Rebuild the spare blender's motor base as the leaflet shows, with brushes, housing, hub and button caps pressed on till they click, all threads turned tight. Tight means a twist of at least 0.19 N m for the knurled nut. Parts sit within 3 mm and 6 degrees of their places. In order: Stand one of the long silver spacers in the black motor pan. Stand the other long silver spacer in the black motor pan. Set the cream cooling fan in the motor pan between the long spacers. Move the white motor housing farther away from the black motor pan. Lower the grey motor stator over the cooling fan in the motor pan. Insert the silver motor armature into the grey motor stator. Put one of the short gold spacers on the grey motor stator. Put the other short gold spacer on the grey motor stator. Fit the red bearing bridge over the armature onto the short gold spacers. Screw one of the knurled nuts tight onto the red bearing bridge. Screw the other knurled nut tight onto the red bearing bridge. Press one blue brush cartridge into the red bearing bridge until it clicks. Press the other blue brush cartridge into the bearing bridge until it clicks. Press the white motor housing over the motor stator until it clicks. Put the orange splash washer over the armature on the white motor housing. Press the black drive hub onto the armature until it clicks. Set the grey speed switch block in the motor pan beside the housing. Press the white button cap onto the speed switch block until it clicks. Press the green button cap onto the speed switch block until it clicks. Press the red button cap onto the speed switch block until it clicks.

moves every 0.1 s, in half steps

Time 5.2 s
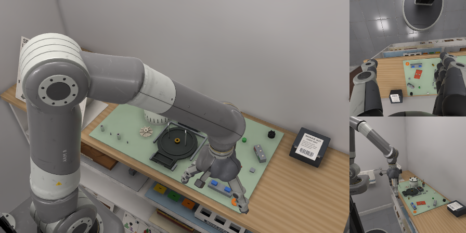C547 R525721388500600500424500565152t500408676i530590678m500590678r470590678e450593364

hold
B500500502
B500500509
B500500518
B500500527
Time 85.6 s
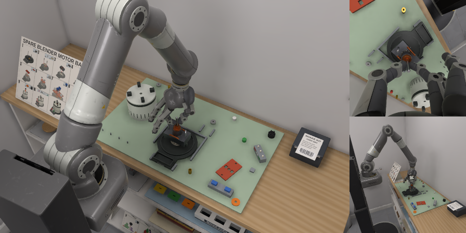C547 R497758488492600499403492475002t500486676i530594676m500512678r470596676e468611439

R500508500
R500508500
R500508500
R500508500
R499508498
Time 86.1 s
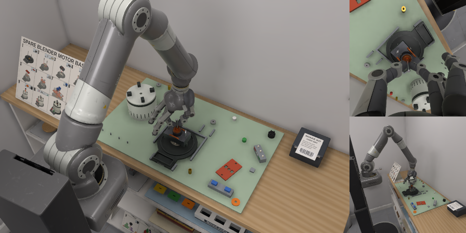C547 R497761488492600499403492475002t500486676i530594676m500512678r470596676e469612441

R499508498
R500508500
R500508500
R500508500
R500508500
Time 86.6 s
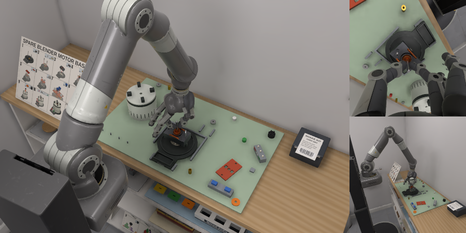C547 R497764487492600499403492475002t500486676i530594676m500512678r470596676e470614442

R500506500
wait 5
Rt500507497m500489495
Rt500501500m500499500
Rt500498500m500501500
R499494498t500497500m500502500
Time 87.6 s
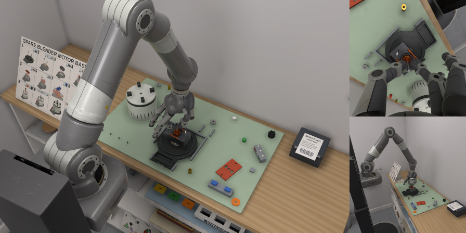C547 R497765487492600499403492475006t500485676i530594676m500514678r470596676e471614442

R502484495t500496499m500503499
R504474488500498500500t500492500i500509496m500508500r500508496
R510468464500496500500t500492500i500519490r500517490
R520468437499494498500i500518490r500517490
R530484412501494497500i500516490r500516489
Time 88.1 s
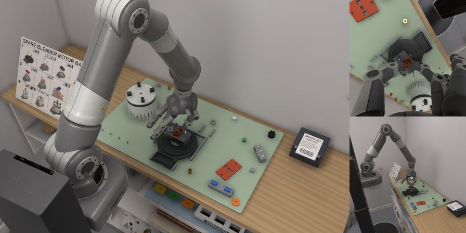C547 R501757477493600499404493472022t500476676i530611667m500521678r470612667e469609435

R533506398499494498500i500512491m500501500r500513490
R534534400499494498500i500510492r500510492
R530558414499496498500i500507494e561520469
R521576435499496498500r500503497e578536475
R516580456e575546489
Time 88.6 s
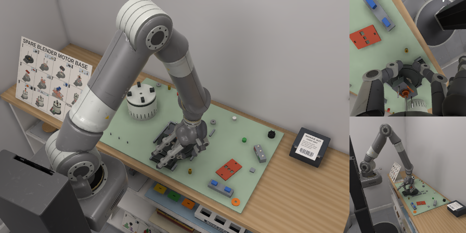C547 R508771454494600499406494468024t500475676i530624657m500522678r470623658e481611425

R506570476499498498500r500501499e560546501
R501554491e541538508
R501536497
R501522497
R500510500
